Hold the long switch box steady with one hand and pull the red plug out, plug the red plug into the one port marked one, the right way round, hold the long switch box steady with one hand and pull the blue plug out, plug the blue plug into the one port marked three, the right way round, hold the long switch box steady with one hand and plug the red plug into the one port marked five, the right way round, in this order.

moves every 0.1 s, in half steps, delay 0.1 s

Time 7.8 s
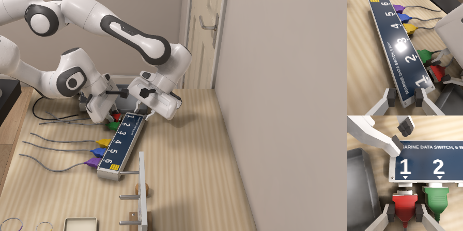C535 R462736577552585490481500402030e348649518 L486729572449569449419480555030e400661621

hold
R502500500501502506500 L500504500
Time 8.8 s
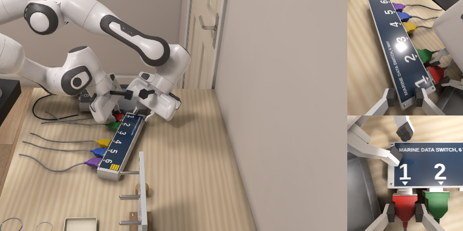C535 R464736577545589490479499402030e353649515 L485730573449570449419481555031e400659622

R525500495 L488514500
R525500493 L486514500
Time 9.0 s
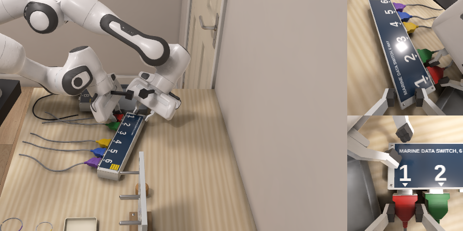C535 R464736577545589490479499402030e353650515 L485730573450570449418481554031e400658622

R525500493
hold
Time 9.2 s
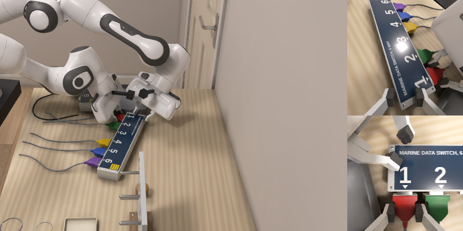C535 R465736577545589490480499402030e354650515 L485730573451570449418482554032e400657622

R521500495
R513500496 L488514500
R504500497 L492512499
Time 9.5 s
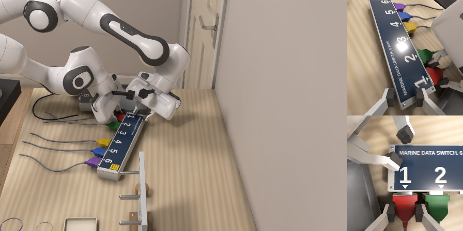C535 R465736577545589490480499402030e354650515 L485730573451570448418482554032e400657622

R498500498 L496512500
R494500499 L498510498
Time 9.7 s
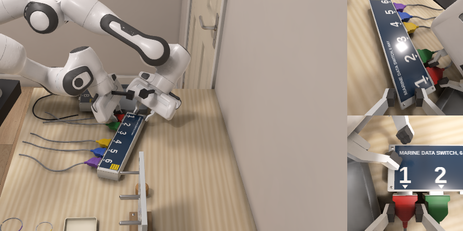C535 R465736577545589490480500402030e354650515 L485730573450570449418481554030e400658622

R492500499
hold
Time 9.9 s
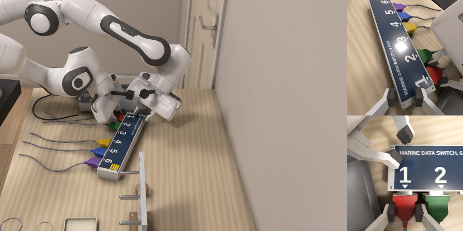C535 R465736577546588491480500402030e353650515 L486730573449569449419480555030e400660622

R494500501500502500500
hold
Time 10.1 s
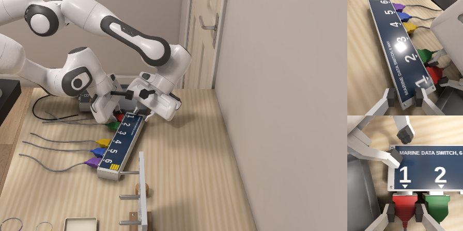C535 R465736576546588491480500402030e353649515 L485730573449569449419480555030e400661621

R496500501500502500510
R496500501500500500506
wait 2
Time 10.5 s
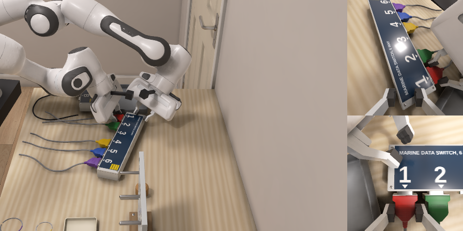C535 R465736576546588491480500402030e353649515 L485730573449569449419480555030e400661621

R496496501 L500508500
R492480501498502498500e481488506 L500494500
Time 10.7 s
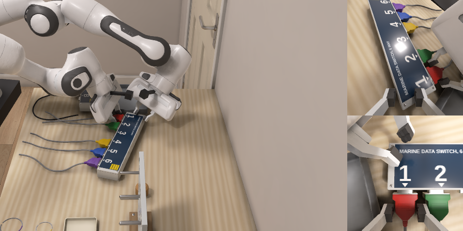C535 R464736577546588491480500402036e353649515 L485730573449569449419480555030e400661621

R482462502499502494500 L499482496500500500484
R470452500499500492500 L493476473497502496500
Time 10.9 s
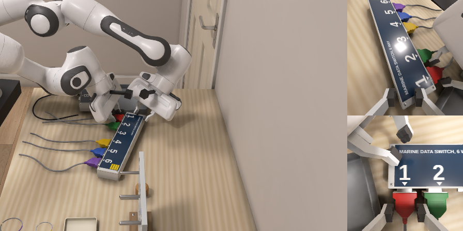C535 R463734577547588490479500402036e351648516 L485730573448569450419480555030e400661621

R468452484499500492500 L489484446495506491500
R471472454497500494500 L479492425493508491500
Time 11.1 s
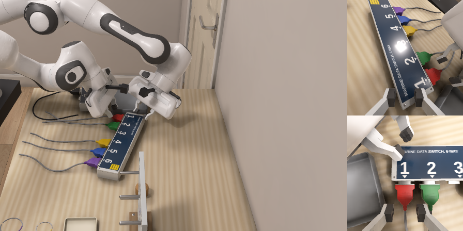C535 R460729577549586490480501402036e347643516 L485728570449569449419481556030e400658621

R477492427497500494500 L478494415493506491500
R479506407497500494500e465458490 L479494413495506491500
